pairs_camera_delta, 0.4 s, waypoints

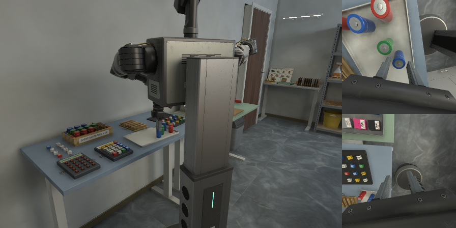R 280 -117 1487, -1 96 29, 91 13 -38, 42. L -78 88 1324, -1 96 29, 33 28 -90, 42. Base. Camera 545, 1 -96 -30

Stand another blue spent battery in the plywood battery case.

R: position x=+0 y=+0 z=+0 rotation rx=-0.1 ry=-0.1 rz=-0.2 | L: position x=+0 y=+1 z=+0 rotation rx=+0.1 ry=+0.0 rz=+0.0 grip=-22 | base forward=+0 left=+0 turn_left=-0.1
